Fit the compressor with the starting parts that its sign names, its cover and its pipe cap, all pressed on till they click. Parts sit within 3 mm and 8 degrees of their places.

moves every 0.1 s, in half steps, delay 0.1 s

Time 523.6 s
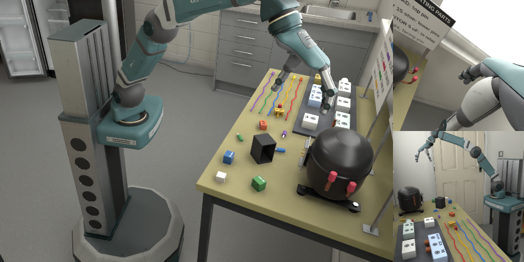C534 R558570392500600500572500430096t515488623i521606624m504606625e478557465

hold
Rm500498500
Ri498500500m500481499
Ri496500500m500456485
Ri495500500m501445462
Rm502458456
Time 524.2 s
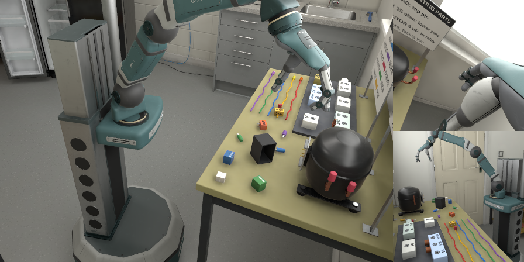C534 R558570392500600500572500430081t515488623i518606624m504562610e478557465

Ri498500500m502481468
Rm501495486
Rm501499493
Rt500501500i499499500m500500495
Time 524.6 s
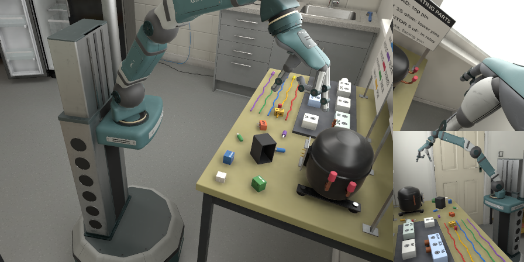C534 R558570392500600500572500430072t515488623i516605624m506544578e478557465

R501510512500498500500t500504501i499496501m500500497
R502526532498492502500t500505501
R504542555496486502500t500504501i500497501
R506554571496482504500
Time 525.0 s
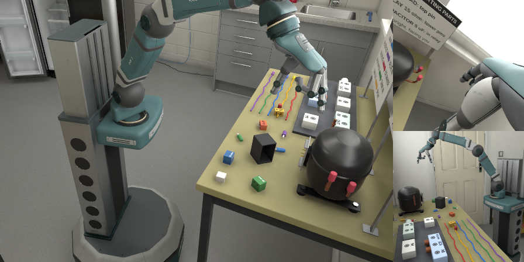C534 R558575398499600498575499434065t515492624i515601625m506544575e473552472

R509562580496480504500
R509564583496480504500
R509564583496480504500
R509564583496478504500
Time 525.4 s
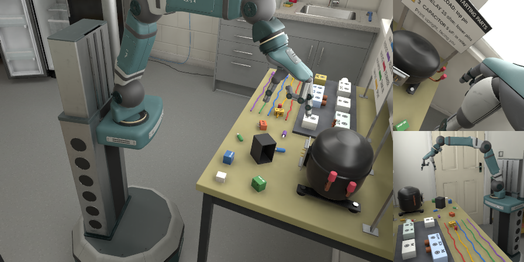C534 R560588415497600494585499447064t515493624i515600625m506544575e464547483

R511564584496478504500
R511564586496478504500
R509564583496478504500
R509566583496476504500
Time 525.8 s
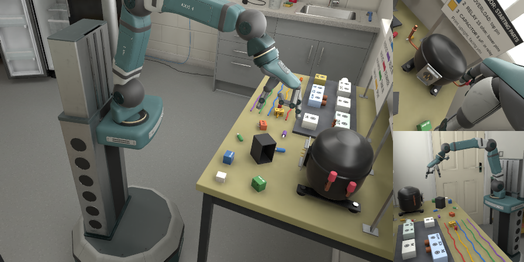C534 R562602432496599490592499462064t515493624i515600625m506544575e459545490

R509568581496476502500
R509570580496478502500
R507566561498482502500
R504556535498490502500
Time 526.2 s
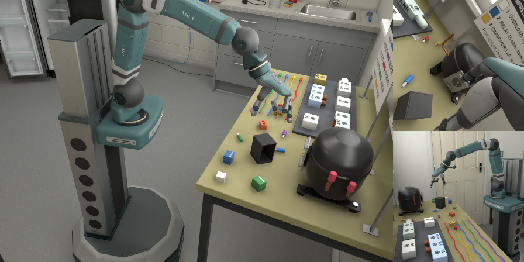C534 R563617447497599486597500477064t515493624i515600625m506544575e457544493

R502536514500496500500
R501516506
R502504502
hold
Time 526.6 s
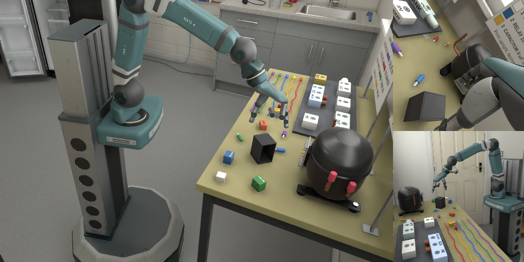C534 R563622449497599486598500479064t515493624i515600625m506544575e458544493

hold
hold
R500522498t500501500i500498500
R498544496t500509502i500492502m500500499
R498558496498498500500t500503500i500497500m500500499
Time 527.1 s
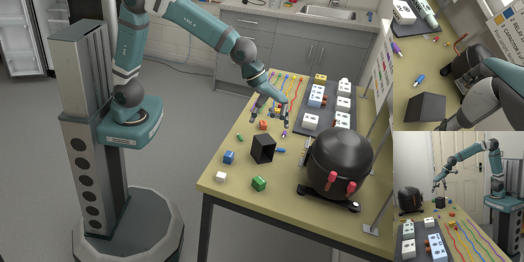C534 R563625449497599486598500479062t515494624i515599626m506544575e460545492

R498558496t500510501i500491501m500500498
R498552496t500517501i501483501m500500497
R500540496500500500500t500502500i500498500m500500501
R498526498t500492499i500509499
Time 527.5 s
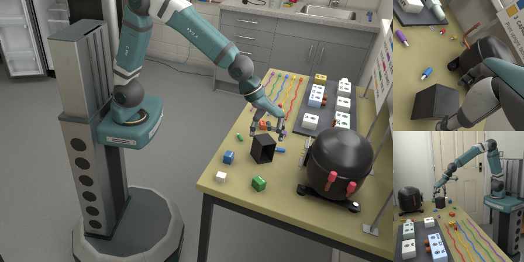C534 R563637448497599484598500479042t515508626i515585627m506544572e464546490

R498516500t500487498i500514498
R500508500t500492499i500507499
Rt500497499i500502499
hold
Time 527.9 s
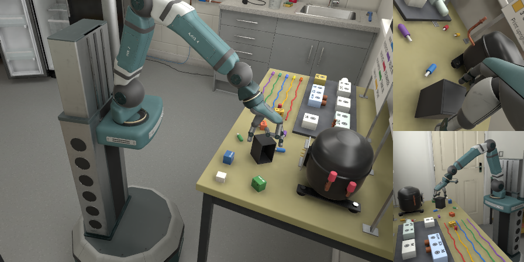C534 R563640448497599484598500479059t515496625i515597626m506544574e464546490

hold
Rt500505500i500495500
Rt500506500
Rt500506500i500495500
Rt500505500i500495500
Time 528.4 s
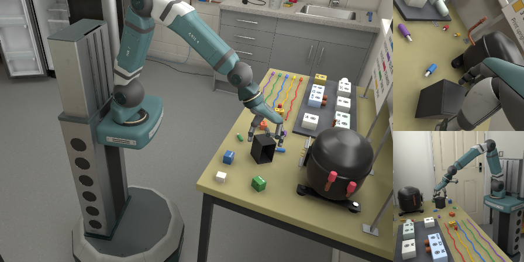C534 R563640448497599484598500479051t515502624i515592625m506544574e464546490

Rt500506500i500495500
Ri500495500
Rt500505500i500495500
Rt500505500i500495500
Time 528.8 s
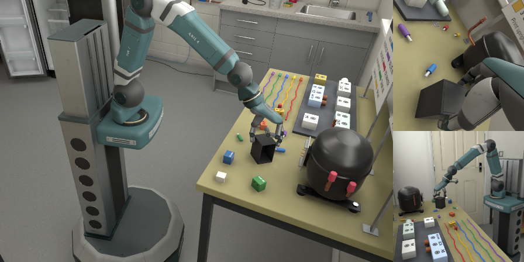C534 R563640448497599484598500479043t515507624i515586625m506544574e464546490

Rt500505500i500495500
Rt500499500i500499500
Rt500503500i500496500m500500499
Rt500508500i500492500m500500497
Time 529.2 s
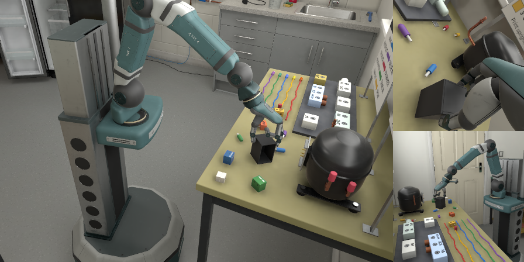C534 R563640448497599484598500479040t515509624i515584625m506544574e464546490

R500498500t500511500i500489500
R500488500m500500497
R502474502t500511499i501489499m500500497
R506464519500496500500m500500497
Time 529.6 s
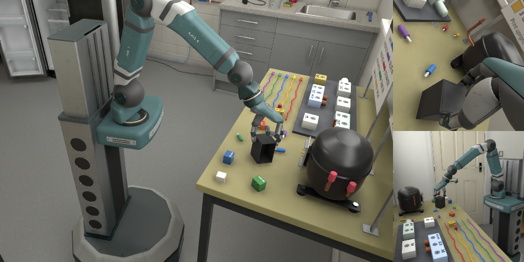C534 R563637448497599484598500479037t515511625i515582626m506544570e463546490

R514462540500490500500m500500497
R521472563500486500500m500500497
R527488580500482500500
R531500586500480500500m500500497
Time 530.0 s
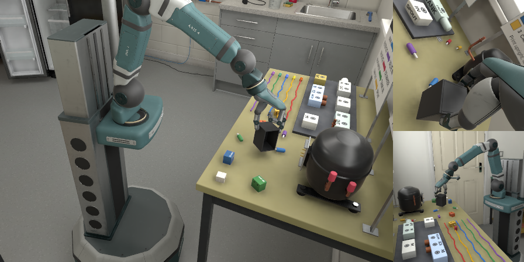C534 R567632460498599484599500489037t515511624i515582625m506544567e462545493

R529508582500482500500
R523514569502486500500m500500497
R518518554500488500500
R512524534500492500500
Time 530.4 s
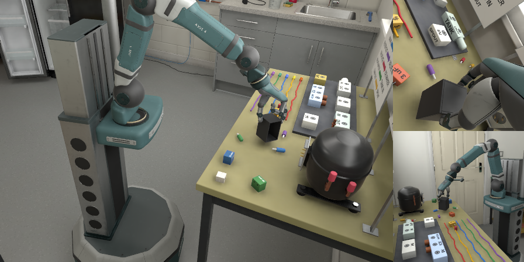C534 R572634474500599484600500501037t515511624i515582625m506544564e465546494

R504530517m500501499
R501524506
R500514504
R500508502
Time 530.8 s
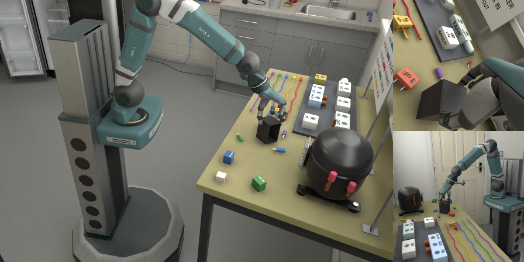C534 R573639476500599484600500502037t515511624i515582625m506545563e467546494

hold
hold
R500500502494490499500
R500500502486480498500t500508500i500493500
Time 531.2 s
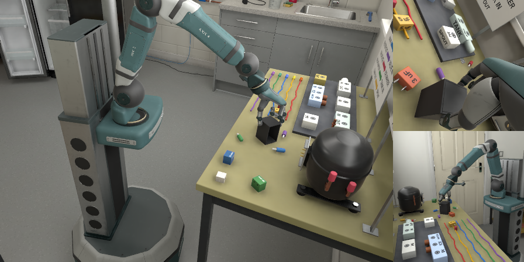C534 R573640476501598482600500505038t515511624i515582625m506545563e467546494

R498502504478472498500t500507500i500494500
R498504504474466495500t500506500m500500501
R495504506471464493500t500505500i501494500m500500502
R495504506469464491500t500504500i501495500
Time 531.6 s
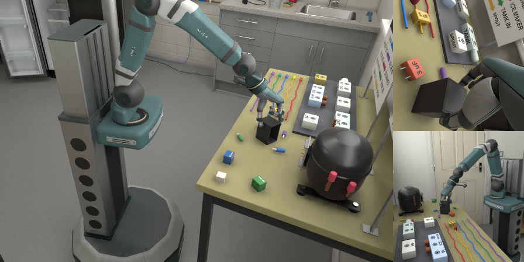C534 R573640476510593465596500528037t515512624i515582626m506545563e465546495

R495506506469466489500m500500502
R496506504469470487500t499503500m500499502
R494506503470472485500t499504500m500499502
R494506503468474482500i501495500
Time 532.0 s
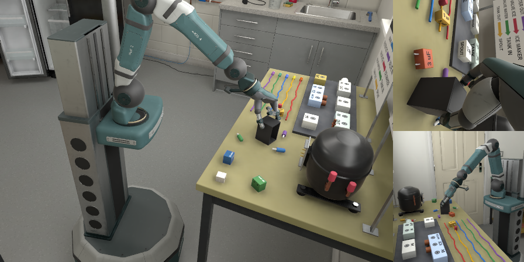C534 R573640476529581449587500549036t515512625i515581626m506544566e462545496

R496506504474478483500m500500501
R498506504481486488500
R498504502491492493500t501504500m500500501
hold
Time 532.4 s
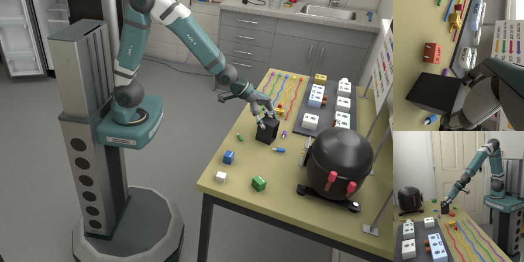C534 R572641477542570442581500559035t514512625i516580626m506544567e462545496

R500502500500500500500
hold
Rt501503500i500497500
Rt500501500i500499500
R500500500t500499500i500501500
Rt500497500i500503500
R500498500t500495500i500505500
R498490502t501493500i500507500m500500503
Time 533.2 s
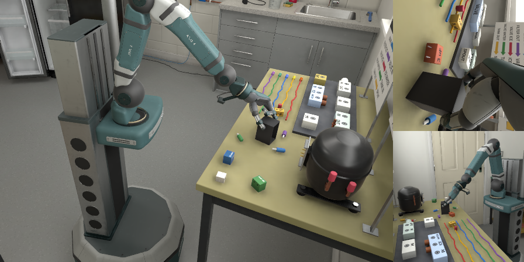C534 R572641477543570442581500559038t514511625i515583626m506544567e461545496

R495478506500498500500t501495500m500500505
R493466511m500500505
R491462513500498500500m500500504
R491466511500498500500
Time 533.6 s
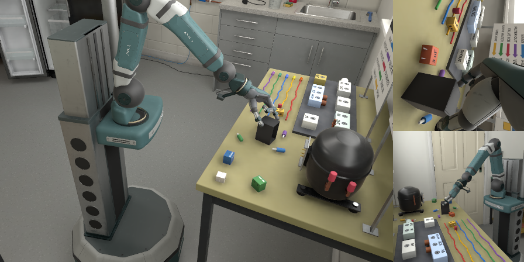C534 R571636478543569443580500560046t515505625i515589626m506544572e456544497

R493476507
R498488504
hold
R500500502500500500500
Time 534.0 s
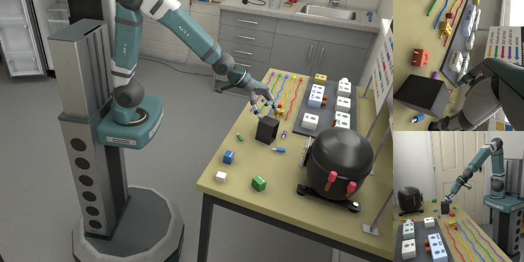C534 R570631480544570443579500561047t515505625i515589626m506544574e453543498

hold
R500494500
R500466498
R500442500
R498454500
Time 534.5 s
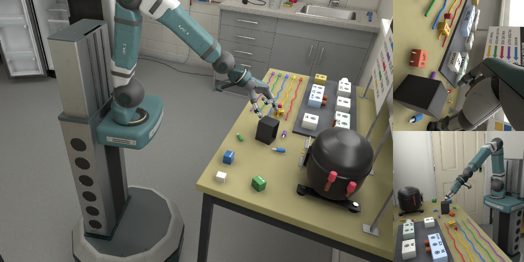C534 R570627480544570443579500561047t515505625i515589626m506544574e449543498

R500482500
hold
hold
hold
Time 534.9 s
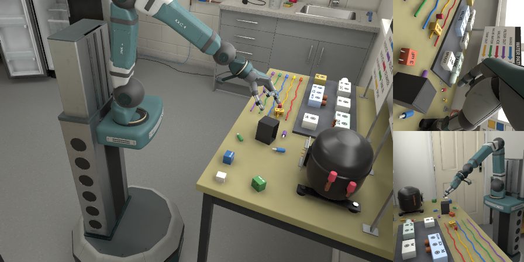C534 R570622480544570443579500561047t515505625i515589626m506544574e448543498

R500494500e500492500
R500480500e500480500
R500466500e500466500
R500456500e498460500
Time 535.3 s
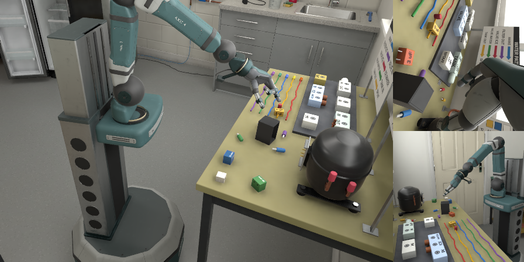C534 R570618480544570443579500561047t515505625i515589626m506544574e448539498

R500446500e494458501
R500450500e496458500
R500458500e500458500
R500462500e502458500
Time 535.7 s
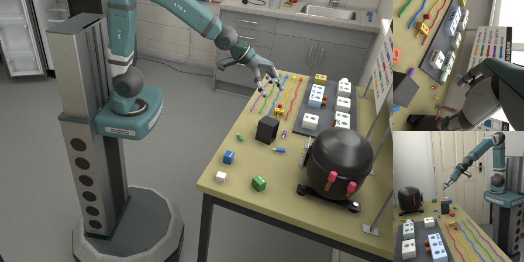C534 R570608480544569443579500561047t515505625i515589626m506544574e447530498

R500458500e500458500
R498458500e500458500
R500460500e500458500
R500460500e502458500
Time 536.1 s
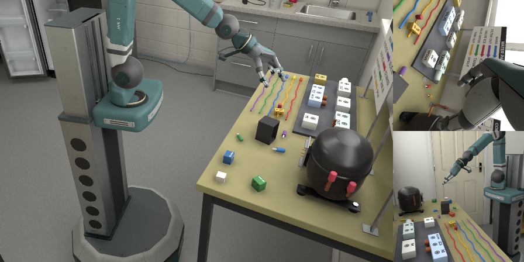C534 R570599480544570443579500561047t515505625i515589626m506544574e447521498

R500458500e500458500
R500460500e500458500
R500462500e502460500
R500470500e506460499
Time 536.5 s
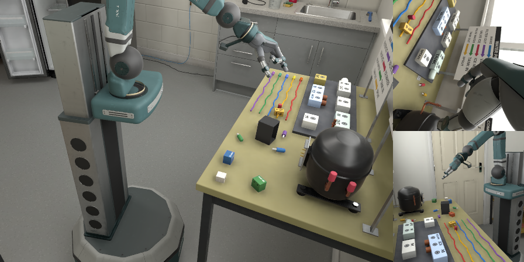C534 R570590480544570443579500561047t515505625i515589626m506544574e447512498

R500482500e506470499
hold
hold
hold
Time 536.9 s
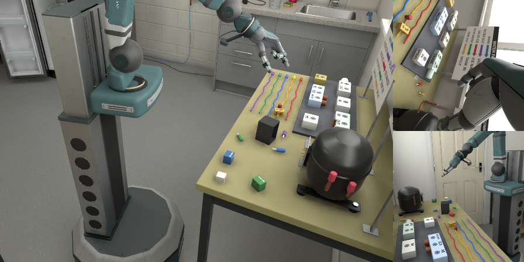C534 R570588480544570443579500561047t515505625i515589626m506544574e448508498

hold
hold
R488512481504508502500t500510500i500491500
R474528461510516503500i500490500
R462542443516526504500t500501500i500501500
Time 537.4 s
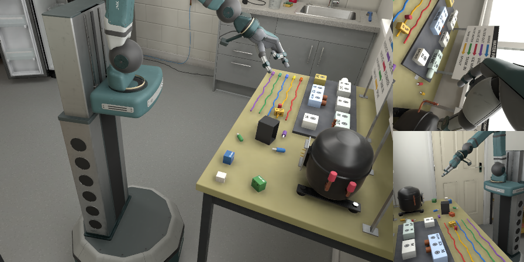C534 R568590477541571443581500558040t515509625i515584626m506544574e448508498

R455550433519532506500t500503500i500498500m500500498
R452554426521534506500i500497500m500500501
R452554424521536506500t500503500i500498500m500500501
R450554422521538506500t500500499i500500499m500500501
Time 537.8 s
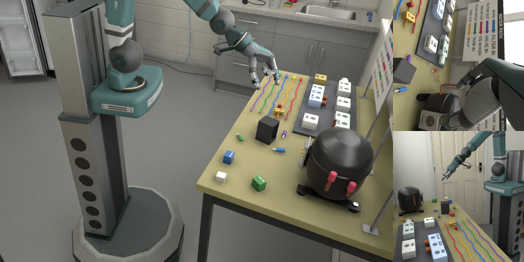C534 R558601464525581446593496537034t515513625i515580626m506543574e449508497

R448556422522540504500t500504499i500496499m500500498
R448554422520540504500t500501500i500498500m499500500
R450554422520540504500t500503500i500496500m500500499
R451556420520542502500t500499500i500501500m500500501
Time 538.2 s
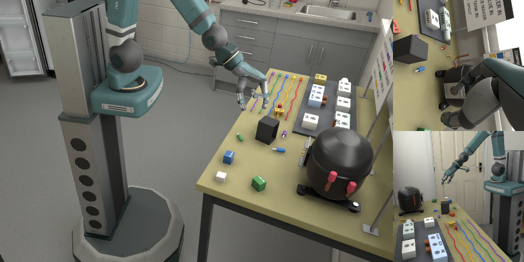C534 R547613449508589455600495508031t515515624i515578625m506543573e454509494

R449556420520542500500
R447556420518542500500t500499500i500501500
R447558420518542500500
R448560422518542500500
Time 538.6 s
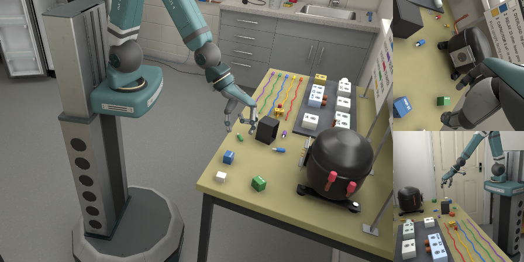C534 R536626433496595469597496477031t515515624i515579625m506544574e462511486

R452562426518540500500
R466558448512528499500
R481548470506516499500
R491526487
